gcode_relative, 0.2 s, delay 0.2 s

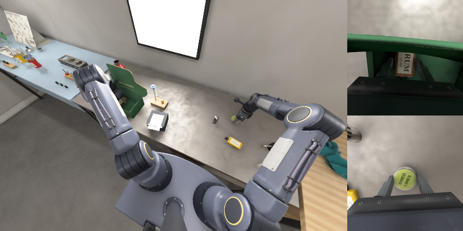R 610 -189 25, 2 10 -99, 97 -23 0, 56. L 397 660 29, 11 0 -99, 0 -100 0, 59. Base. Head 25 57. Camera 38 32 733, 49 23 -84, 43 -90 0

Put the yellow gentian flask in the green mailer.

T1 G91 G1 X2.1 Y-24.5 Z23.6 A2.5 B-2.0 C-0.2 S48.6
T2 G91 G1 X-1.3 Y-1.6 Z36.4 A0.1 B0.0 C1.0 S59.2
